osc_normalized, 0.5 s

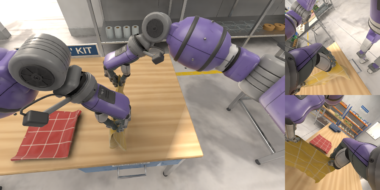R 452 55 1039, -1 14 -99, 1 99 14, 0, tips 16 34 124, 21 48 125, 4 48 124, -12 47 122. L 291 58 1038, 0 14 -99, 2 99 14, 0, tips 18 -48 121, 23 -60 127, 4 -53 125, -13 -49 122. Base. Head -5 52. Camera 124 -6 1382, 61 -5 -79, -9 -100 0

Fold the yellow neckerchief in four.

[0.000, 0.000, 0.000, 0.000, 0.000, 0.000, 1.00, 0.000, 0.000, 0.000, 0.000, 0.000, 0.000, 0.000, 0.000, 0.000, 0.000, 0.000, 0.000, 0.000, 0.000, 0.000, 0.000, 0.000, 0.000, 1.00, 0.000, 0.000, 0.000, 0.000, 0.000, 0.000, 0.000, 0.000, 0.000, 0.000, 0.000, 0.000, 0.000, 0.000, 0.000, 0.000, 0.000]
